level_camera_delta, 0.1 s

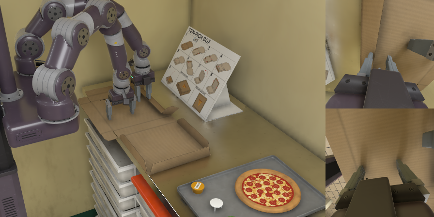R -182 880 1513, -9 98 18, 89 0 46, 94. L -90 860 1621, 0 100 0, -89 1 -46, 40. Base. Camera 1788, 0 49 87, 100 0 0

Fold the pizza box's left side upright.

R502509502500501500501 L517484509499499501500 B500500500
